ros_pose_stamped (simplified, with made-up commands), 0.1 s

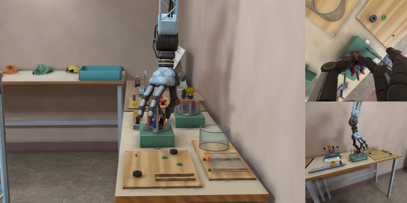R 554 -134 111, -8 -15 -99, -92 -36 13, 1, tips 0 -13 175, 30 94 176, 0 11 178, -30 94 176. Camera 5 -1648 484, 31 93 -20, 95 -31 0
pose: {position: {x: 0.5541, y: -0.1341, z: 0.1114}, orientation: {x: 0.825, y: -0.559, z: 0.011, w: 0.085}}
gripper: {position: 0.0006}
thumb: {thumb_x: 0.0000, thumb_y: -0.0125, thumb_z: 0.1748}
index: {index_x: 0.0303, index_y: 0.0940, index_z: 0.1759}
middle: {middle_x: 0.0000, middle_y: 0.0114, middle_z: 0.1775}
ring: {ring_x: -0.0303, ring_y: 0.0942, ring_z: 0.1760}

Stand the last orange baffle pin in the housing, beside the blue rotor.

pose: {position: {x: 0.5539, y: -0.1340, z: 0.1103}, orientation: {x: 0.825, y: -0.559, z: 0.011, w: 0.085}}
gripper: {position: 0.0000}
ring: {ring_x: -0.0303, ring_y: 0.0943, ring_z: 0.1759}
